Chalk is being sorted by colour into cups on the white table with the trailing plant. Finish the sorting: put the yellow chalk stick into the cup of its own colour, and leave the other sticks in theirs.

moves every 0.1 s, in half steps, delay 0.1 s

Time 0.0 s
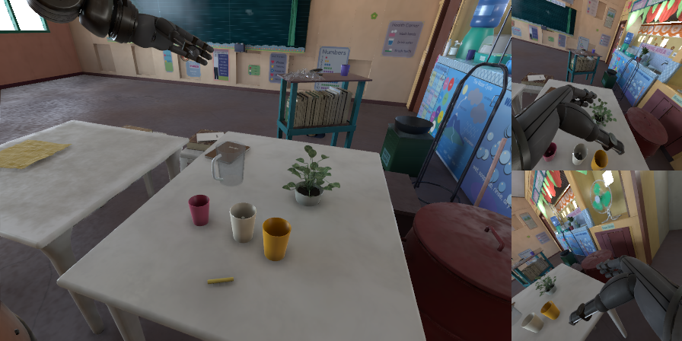C530 R523550251489532594599506510081t513490603i518589604m503590605r489590602e474467198 L477510376589544490493492401080t513510603i518411604m503411605r489410602e387435330

hold
Lm500501500
Li498500500m500516499r500509501
Li496500500m500537488r500536496
Li496500500m501548468r502554473
Li497500500m502537463r502546457
Lm502517472r502523461
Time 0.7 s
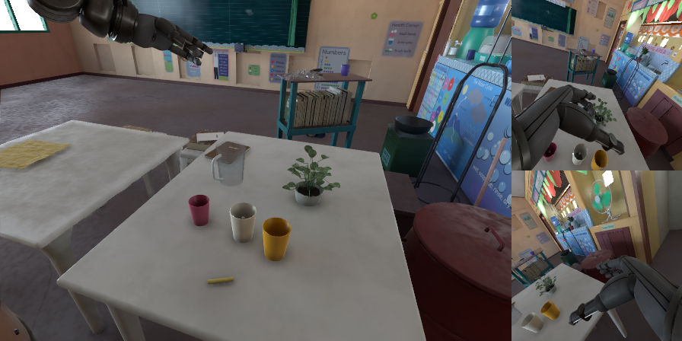C530 R523550251489532594599506510081t513490603i518589604m503590605r489590602e474467198 L477510376589544490493492401065t513510603i514411604m504454586r490455589e387435330

hold
Lm500502494
Lt500499500i500501500m500500496r500499495
L501508499t500489501i500511501
L504520499500500503500t500486501i500513501
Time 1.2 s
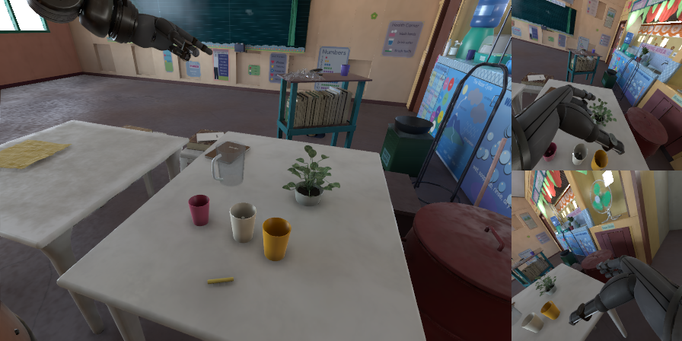C530 R523550251489532594599506510081t513490603i518589604m503590605r489590602e474467198 L477510376589544490493492401059t513510603i513412604m505464564r491467557e387435330

L510542499500498506500t500485501i500515501m500500499
L514568495501498507500t500488500i500506500
L515590489501496510500t500488500i500513500m500500498r500500499
L514606485499496514500t500496500i500504500m500501500r501500500
L510614478500494518500t501485499i501515499m500500499r500500499
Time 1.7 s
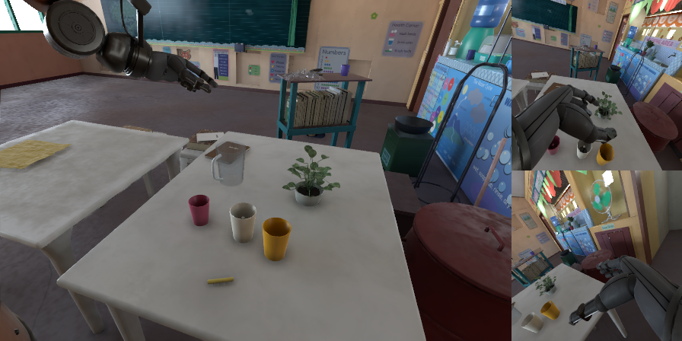C530 R523550251489532594599506510081t513490603i518589604m503590605r489590602e474467198 L480528374586551492495492400029t513489605i513431605m505463562r491466555e403437336

L504616472500494521500t500501500i500498500m500500501r500500501
L500616467502494523500
L498616464502494523500i499493500
L495614461500492524500
L494614460500492524500t500502500
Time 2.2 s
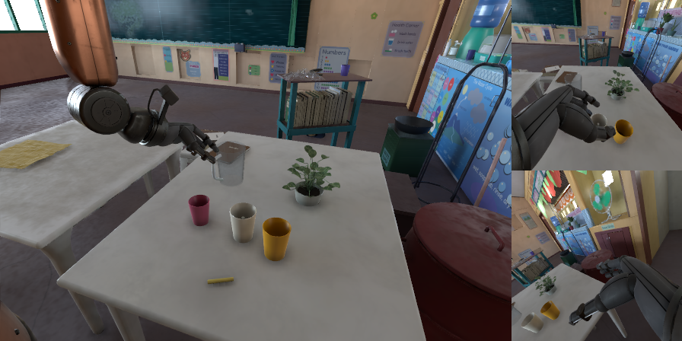C530 R523550251489532594599506510081t513490603i518589604m503590605r489590602e474467198 L480561366574567497503492400029t513489605i513432605m505463563r491466556e436452342

L492614458500494524500
L491614460500494524500e591596473
L489616461500494524500
L489616464500494524500
L488616468500494521500
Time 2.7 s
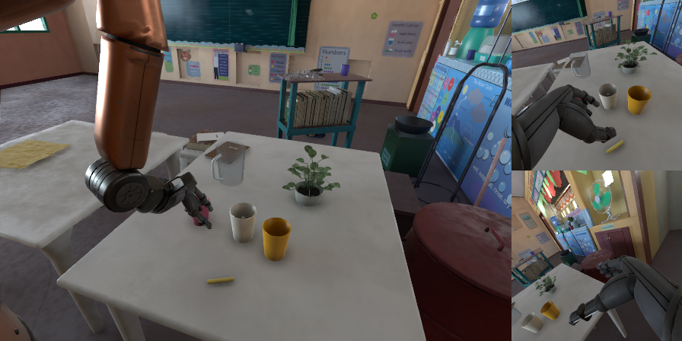C530 R523550251489532594599506510081t513490603i518589604m503590605r489590602e474467198 L477594355557582501510494401030t513490605i513431605m505463563r491466556e463478337

L490614471500494518500
L493608480501496516500
L496602490501496513500
L499590499500498508500
L501574504
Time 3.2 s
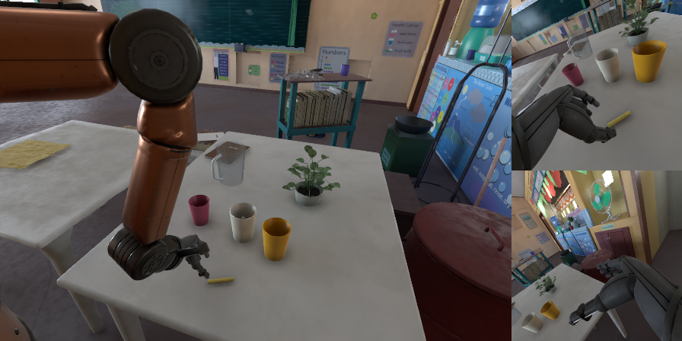C530 R523550251489532594599506510081t513490603i518589604m503590605r489590602e474467198 L475624349544590504515497401030t513490605i513431605m505463563r491466556e473507330

L502554509
L502532509
L501516504
L501506501
hold
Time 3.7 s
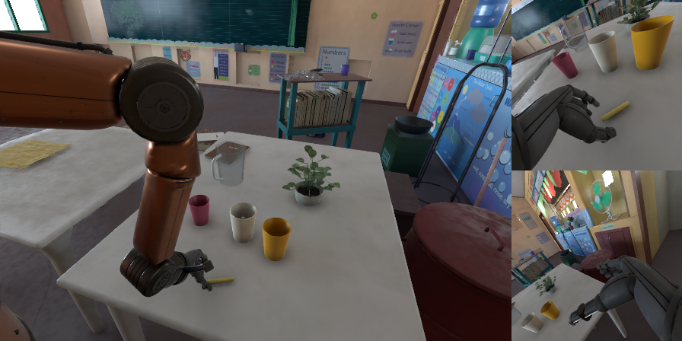C530 R523550251489532594599506510081t513490603i518589604m503590605r489590602e474467198 L475635351543590503515496401030t513490605i513431605m505463563r491466556e472519330

hold
hold
L499502501
L500506503t500498500i500501500
L501508504t500495500i500505500
L503508503t500495500
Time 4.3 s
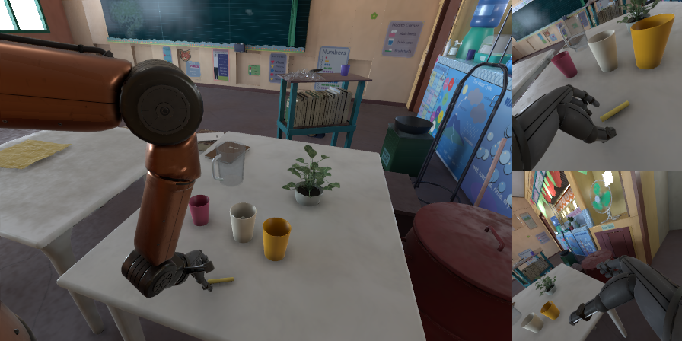C530 R523550251489532594599506510081t513490603i518589604m503590605r489590602e474467198 L476636351543590503515496401029t513489605i513431605m505463563r491466556e472520330

L501508501t500495500i500505500
L500508503t500499500i500502500
L500508506t500496500i500504500m500500499r500500499
L500510506t500501500i500500501m500500499
L500510503t500496499i500504499
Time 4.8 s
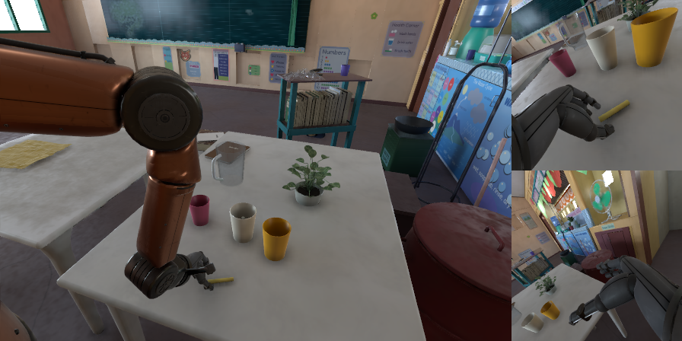C530 R523550251489532594599506510081t513490603i518589604m503590605r489590602e474467198 L476639352543590503515496401021t513484605i513438605m505463562r491466555e471522331

L500508503t500499500i500501500m500500501
L498508504m500500501r500500501
L498508504
L498508504
L498508504
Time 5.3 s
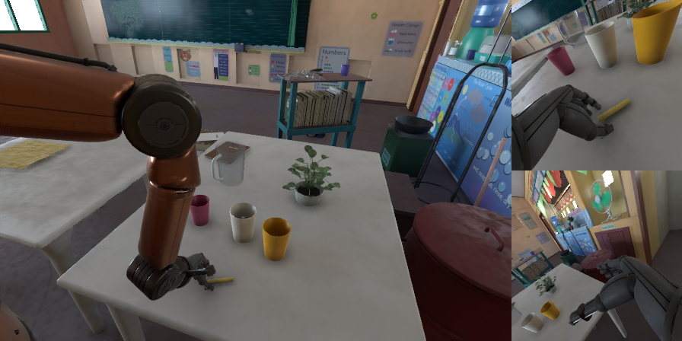C530 R523550251489532594599506510081t513490603i518589604m503590605r489590602e474467198 L476641353543590503515496401019t513483605i513439605m505463562r491466556e471525331

L500508503
L500508503
L500500500
L500498497
hold
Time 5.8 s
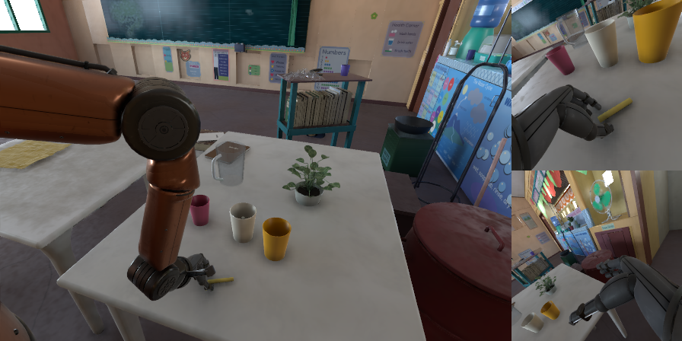C530 R523550251489532594599506510081t513490603i518589604m503590605r489590602e474467198 L475642354543590504515497401019t513483605i513439605m505463563r491466556e470526331

hold
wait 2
L500500500t500495500i500505500
hold
L501502499t500495500i500505500
Lt500495500i500505500
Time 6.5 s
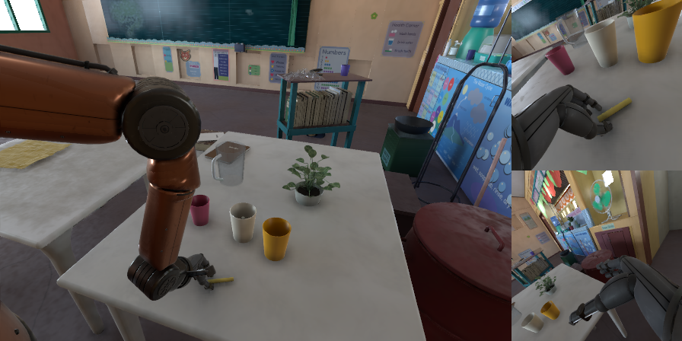C530 R523550251489532594599506510081t513490603i518589604m503590605r489590602e474467198 L476642354543590503515497401013t513479605i513442605m505463563r491466556e470526331

Lt500496500i500505500
Lt499496500i500506500
Lt499495500i500506500
Lt499495500i500506500
Lt500495500i501507500
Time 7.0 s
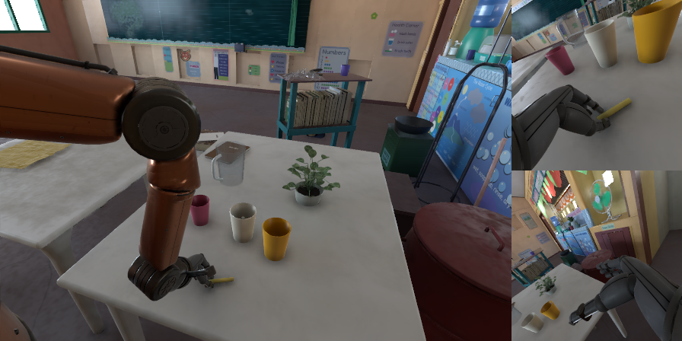C530 R523550251489532594599506510081t513490603i518589604m503590605r489590602e474467198 L476642354543590504515497401004t512473605i513449606m505463563r491466556e470526331

Lt500495500i501507500
Lt501498499i501504499
Lt501494498i501508497m500500499r500500498
Lt501491496i501510495m500500497
Li501509496r500500497
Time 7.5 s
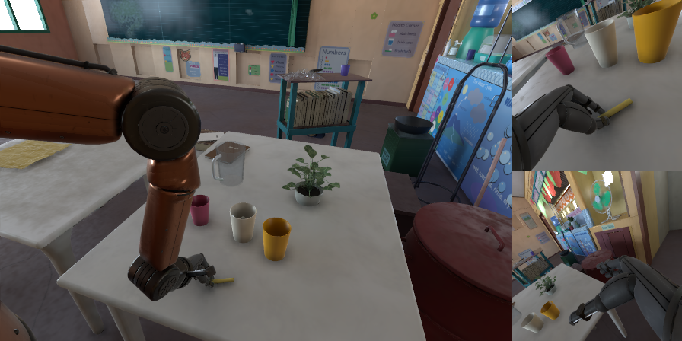C530 R523550251489532594599506510081t513490603i518589604m503590605r489590602e474467198 L476642354543590504515497401000t513470605i513452606m505463562r491466555e470526331

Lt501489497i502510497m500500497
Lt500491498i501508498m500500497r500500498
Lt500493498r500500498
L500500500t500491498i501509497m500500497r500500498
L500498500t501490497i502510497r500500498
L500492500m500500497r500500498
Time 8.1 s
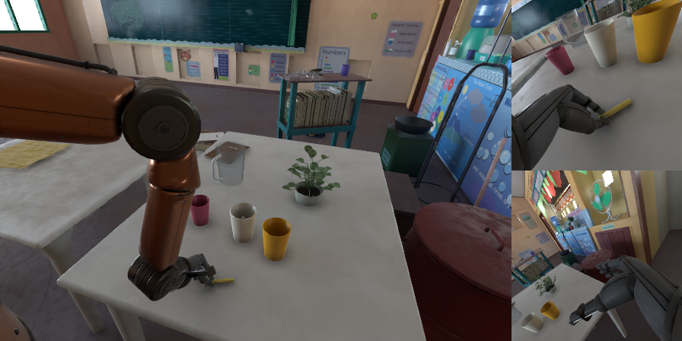C530 R523550251489532594599506510081t513490603i518589604m503590605r489590602e474467198 L476642354543590503515496401000t512470605i513452606m505463556r491466551e470526331

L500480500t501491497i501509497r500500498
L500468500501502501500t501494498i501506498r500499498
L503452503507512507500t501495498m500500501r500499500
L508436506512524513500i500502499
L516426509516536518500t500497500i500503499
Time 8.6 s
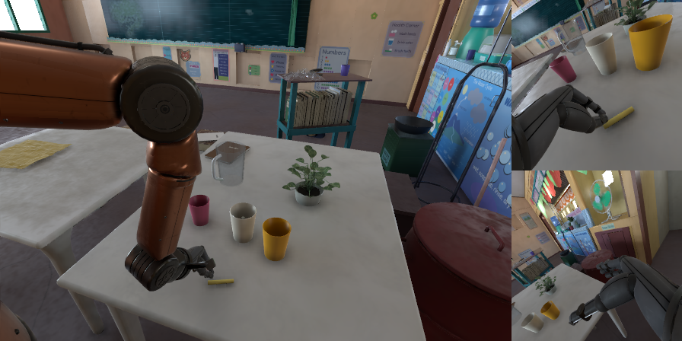C530 R523550251489532594599506510081t513490603i518589604m503590605r489590602e474467198 L476634354540592503509500400000t513466603i514456605m505463555r491465549e472519331

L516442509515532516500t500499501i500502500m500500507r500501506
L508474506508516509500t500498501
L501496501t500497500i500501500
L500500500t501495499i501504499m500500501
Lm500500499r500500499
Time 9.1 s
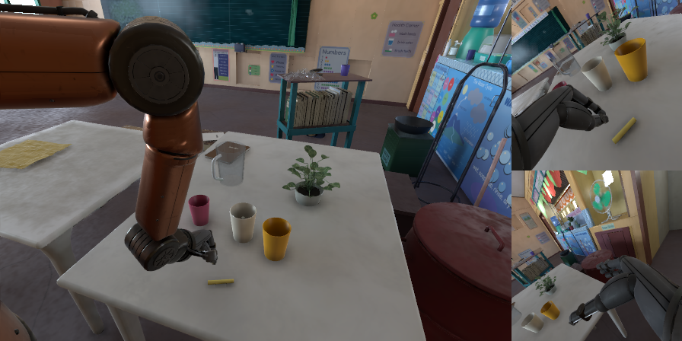C530 R523550251489532594599506510081t513490603i518589604m503590605r489590602e474467198 L479624356532595505490508401000t513466605i514456605m505463562r492466555e474509326

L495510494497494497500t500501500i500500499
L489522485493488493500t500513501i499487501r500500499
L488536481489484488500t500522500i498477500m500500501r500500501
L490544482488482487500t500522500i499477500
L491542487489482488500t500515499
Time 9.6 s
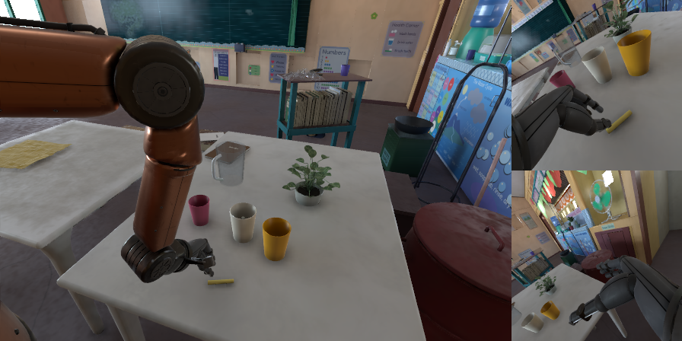C530 R523550251489532594599506510081t513490603i518589604m503590605r489590602e474467198 L477630353538593502500503400014t513479605i513442606m505463561r492466554e473513328

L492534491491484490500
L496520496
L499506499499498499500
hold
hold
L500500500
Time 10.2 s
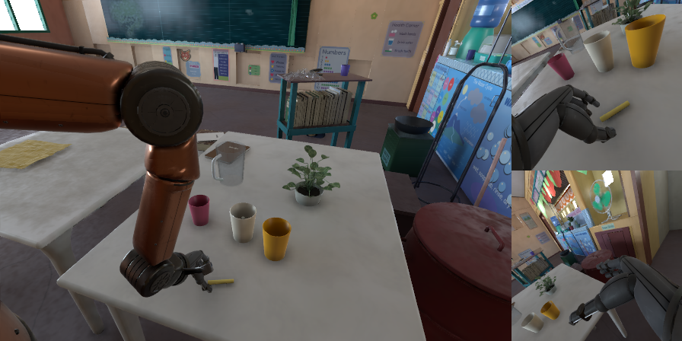C530 R523550251489532594599506510081t513490603i518589604m503590605r489590602e474467198 L476636351543590501510497401030t513490604i513431605m505463562r492466555e472521331

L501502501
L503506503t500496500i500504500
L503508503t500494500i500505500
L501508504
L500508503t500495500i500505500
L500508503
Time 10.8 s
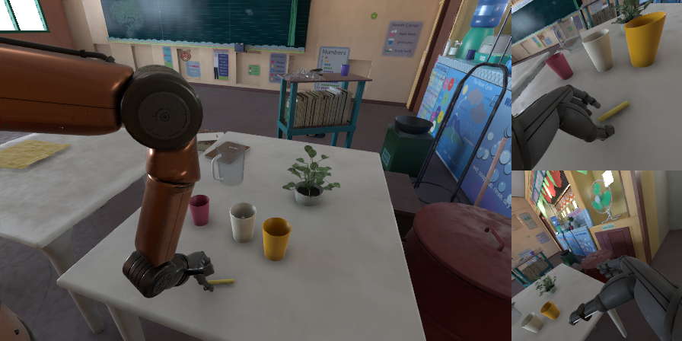C530 R523550251489532594599506510081t513490603i518589604m503590605r489590602e474467198 L476638352543590501510497401023t513485605i513436605m505463562r492466555e471522331

L500508503t500499500i500502500
L500508506t500497500i500503500
L500508506t500499500i499500500
L498508504
L500508503t500501500i500499500
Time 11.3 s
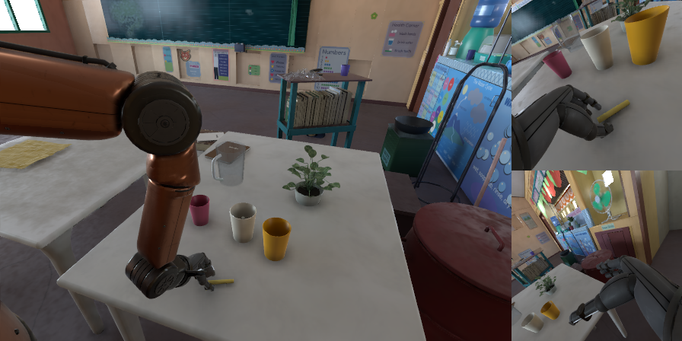C530 R523550251489532594599506510081t513490603i518589604m503590605r489590602e474467198 L477640353543590501509497400018t513482605i513440605m505463562r492466555e471524331

L500508503
L498508504
L498508504
L500500500
hold
